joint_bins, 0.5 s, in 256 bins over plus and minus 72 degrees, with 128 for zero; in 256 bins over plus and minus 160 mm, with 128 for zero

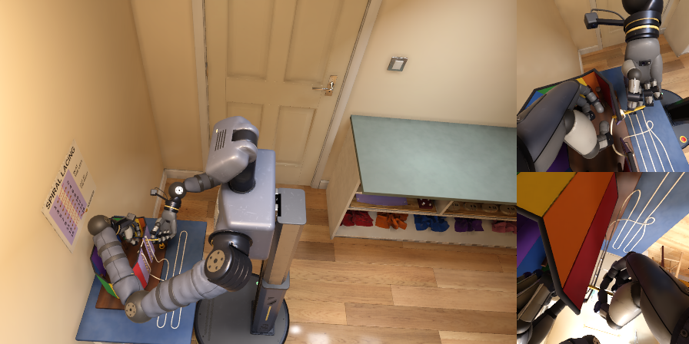R joints -10 27 -23 115 73 -53 128, 381 -19 260, 35 92 18, -9 23 -97, 0, tips 18 37 106, 19 52 108, 7 43 69, -10 41 61, -21 40 55. L joints 50 12 -61 82 74 -89 -14, 431 -23 261, -43 23 -88, -12 94 31, 6, tips 17 -32 106, 18 -62 108, 6 -43 73, -10 -40 64, -21 -39 58. Torso joints 922. Base. Camera 46 649 1600, -4 -61 -79, -100 -3 7

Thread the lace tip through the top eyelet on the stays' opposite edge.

122 139 131 134 143 121 116 0 128 129 128 128 127 128 128 128 127 128 128 127 128 128 127 133 135 135 142 132 124 125 17 128 128 128 128 128 128 128 128 128 128 128 129 128 128 128 128 128 128 128
